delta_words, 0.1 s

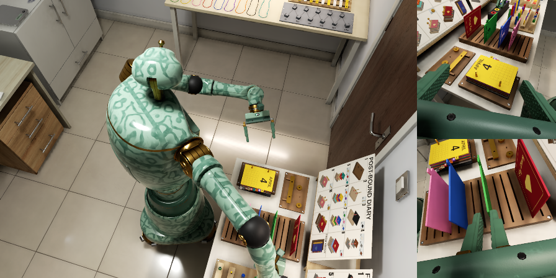R 229 1380 309, 20 66 72, 96 2 -28, 13. L 221 1321 795, 13 45 -88, -98 18 -5, 110. Base. Camera 1521, -1 86 51, 100 2 0

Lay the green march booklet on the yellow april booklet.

R right 6 down 20 away 15 tipnear 1 ccw 1 L right 0 B500500500
